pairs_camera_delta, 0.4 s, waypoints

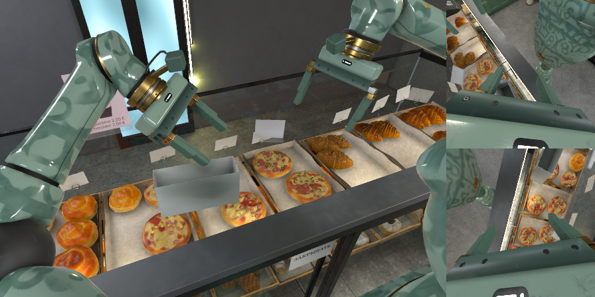R 212 -78 583, -29 82 50, -75 -52 41, 110. L -21 -12 494, 74 58 33, -37 77 -52, 70. Camera 537, -3 -78 -63

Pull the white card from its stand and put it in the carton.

R: position x=-14 y=-7 z=+91 rotation rx=-6.5 ry=+16.9 rz=+20.0 | L: position x=-38 y=+2 z=+61 rotation rx=-10.4 ry=-1.0 rz=-24.5
